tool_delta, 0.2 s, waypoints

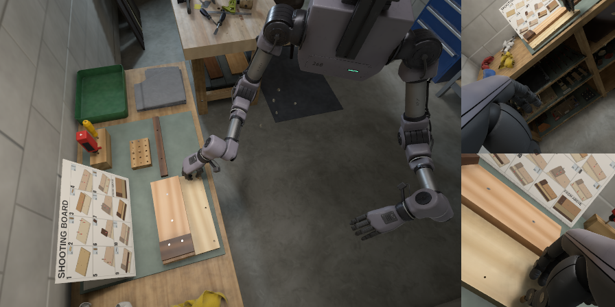R -139 1055 479, 0 100 -1, -97 0 -25, 12, tips 15 34 124, 22 62 125, 5 61 125, -11 40 66, -27 38 60. L 530 948 249, 0 100 0, 97 0 24, 88, tips 15 5 124, 25 -98 126, 5 -98 125, -15 -99 122, -38 -94 107. Base. Camera 1109, 2 87 49, 100 -2 0

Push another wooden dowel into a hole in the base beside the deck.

R500501497500499500505t502494502i500500500m500500500r500501500l500500500 L500501500500500500501t501499500i500501500m500500500r500500500l499497499 B500500500
